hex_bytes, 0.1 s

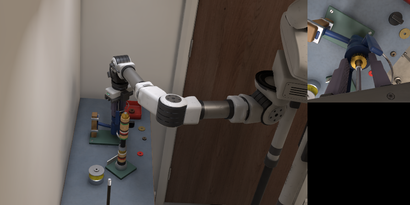R -40 1041 1435, 0 100 0, 72 0 69, 35. Camera 1189, 6 56 82, 99 -10 0

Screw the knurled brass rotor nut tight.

8008008007FF7FF6C9AFA
